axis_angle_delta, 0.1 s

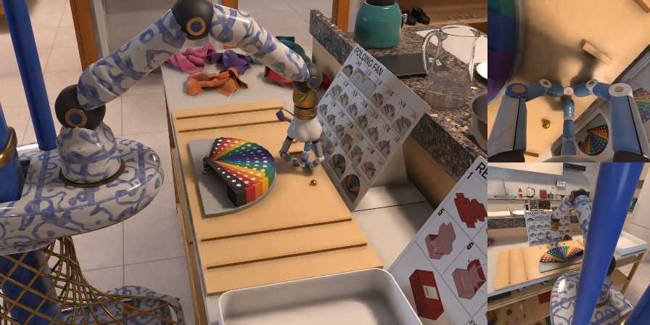R 605 -2 814, 0 0 -100, 100 0 0, 18, tips 0 -17 133, 15 8 133, -14 9 133. Base. Camera 216 -1170 1573, 16 84 -52, 98 -20 -2

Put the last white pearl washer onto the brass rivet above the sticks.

position: -0.1 0.1 -0.5; gripper: 1.8; index: 0.0 0.0 0.0; middle: -0.1 0.0 0.1
base: 0.0 0.0 0.0
